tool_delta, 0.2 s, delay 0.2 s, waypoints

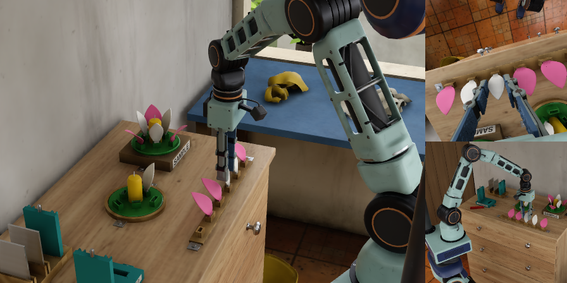R 33 785 1256, 0 100 1, -35 1 -94, 34. Base. Camera 853, 0 50 87, 100 0 0

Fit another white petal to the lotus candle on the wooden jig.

R500500497499500501499 B499500500
